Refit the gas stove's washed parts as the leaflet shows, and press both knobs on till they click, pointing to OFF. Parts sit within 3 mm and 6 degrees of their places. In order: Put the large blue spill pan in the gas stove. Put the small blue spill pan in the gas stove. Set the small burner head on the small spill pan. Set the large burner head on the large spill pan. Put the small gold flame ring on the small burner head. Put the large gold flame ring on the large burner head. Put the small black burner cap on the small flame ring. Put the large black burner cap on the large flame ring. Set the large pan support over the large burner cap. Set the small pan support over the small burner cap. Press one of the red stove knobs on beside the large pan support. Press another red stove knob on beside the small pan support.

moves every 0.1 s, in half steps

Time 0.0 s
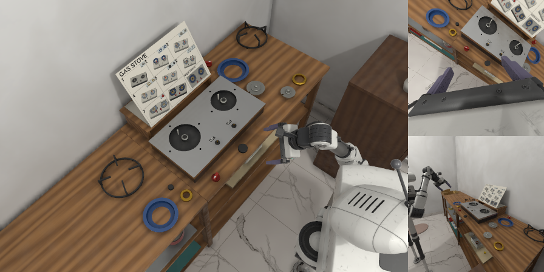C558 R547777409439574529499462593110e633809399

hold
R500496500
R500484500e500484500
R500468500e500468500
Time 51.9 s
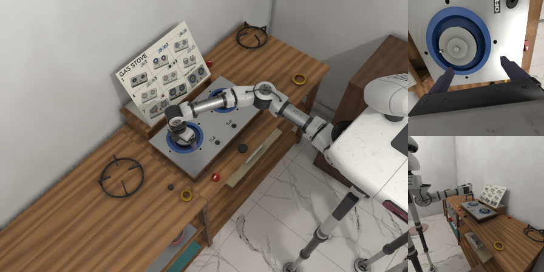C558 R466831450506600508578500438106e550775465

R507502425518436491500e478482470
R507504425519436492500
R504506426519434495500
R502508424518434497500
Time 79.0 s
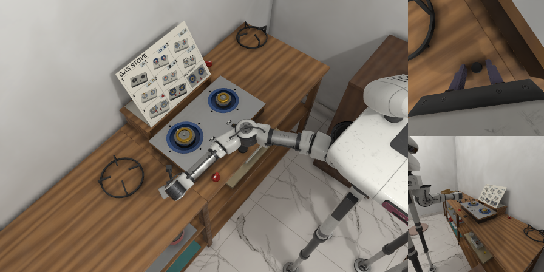C558 R447862412476586546589500546044e533798437

hold
R500500500500500500460
R500500500500500500460
R500500500500500500460
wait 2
R500500500500500500470
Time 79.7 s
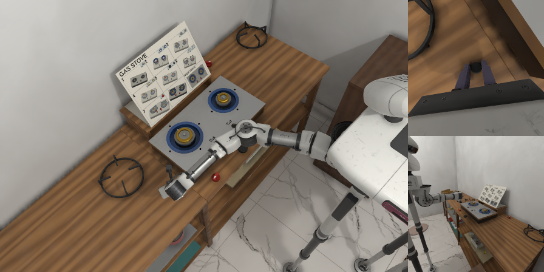C558 R447862412476586546589500546025e533798437

hold
hold
R500492500
R500480500
R505460509500498500500
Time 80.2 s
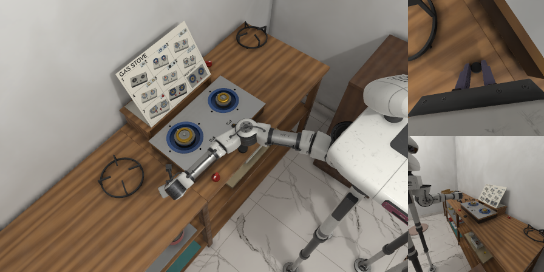C558 R447860412476586546589500546025e533797438

R515438525e514462540
R526420544498496499500e525450561
R533408558498494499500e533446573
R540410571500494500500
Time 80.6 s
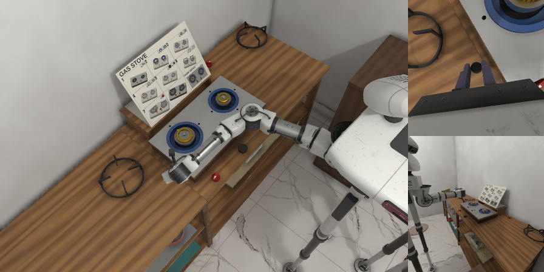C558 R453841422474586544587501550025e538788449

R547418582500494500500
R553436590501492498500
R557448598501492498500e575466585
R559460602498492499500
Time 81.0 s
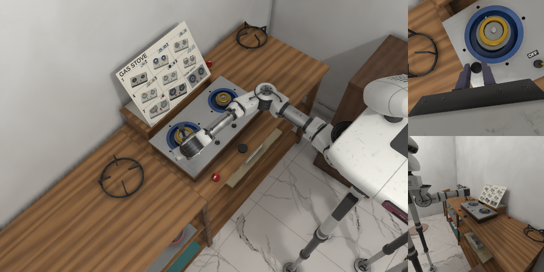C558 R463829439472586543584501554025e552780468

R560468603498490499500
R562476605500490500500
R561484606500490500500e601492566
R561492606500490500500e603494558
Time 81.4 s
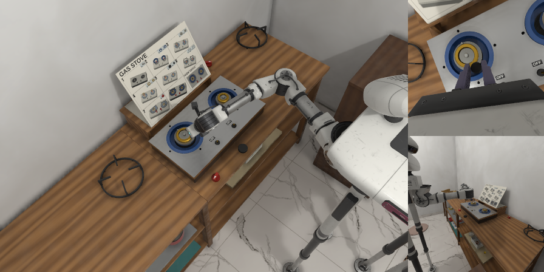C558 R478823464468586540579501561025e573777484

R563496606500490500500e600502548
R563500606498490499500e605506542
R563500606498490499500
R563504606500490500500
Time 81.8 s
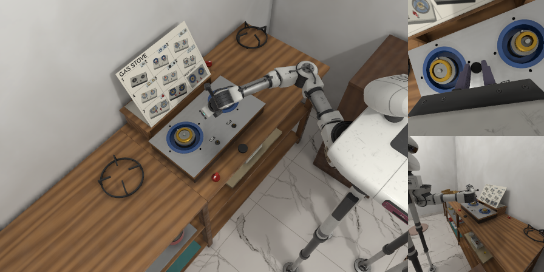C558 R492823487465586537574501567025e595778493

R562506605500490500500
R560508603500492500500
R559514602500492500500e585514507
R553520590500492500500e570514503
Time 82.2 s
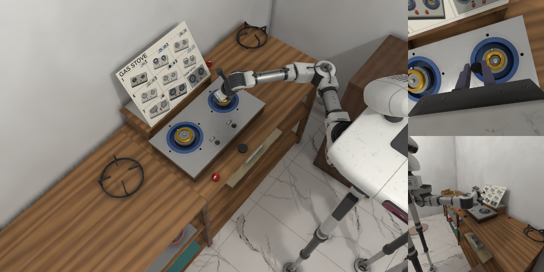C558 R505826510463586535570501572025e615782496

R543524571500492500500e551518500
R527526546
R512524523
R504518508
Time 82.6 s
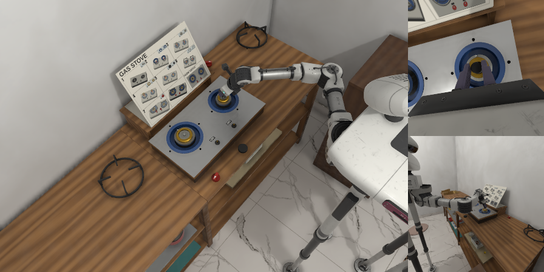C558 R510830518462586534567501574025e623786496

hold
R501502498
hold
R500500500
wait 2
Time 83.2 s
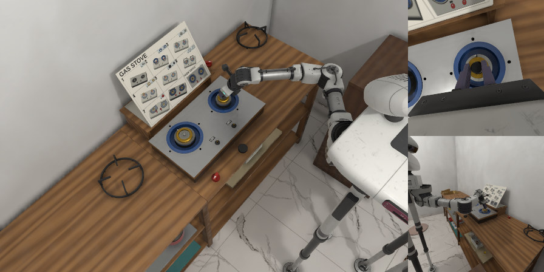C558 R510832518462586534568501574025e623786496

hold
R500500500
R500504500502498501500
R501508498
R501508498502500501500
R500508500
